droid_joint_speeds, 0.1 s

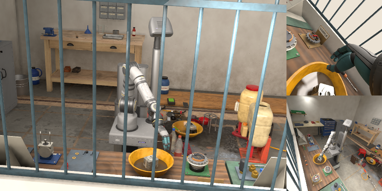R joints 6 7 41 121 -90 11 97, 468 258 951, 23 16 -96, 90 33 27, 22, tips 13 22 105, 18 57 105, 3 57 105. Torso joints 484. Base. Camera 1966 224 1796, -93 -6 -35, -9 99 5

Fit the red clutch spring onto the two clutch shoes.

[0.14, -0.16, -0.11, 0.27, -0.72, 0.31, 1.17, 0.73, 0.000, 0.000, 0.000, 0.000, 0.000, 0.000, 0.000, 0.000, 0.000, 0.000, 0.000, 0.000, 0.00]
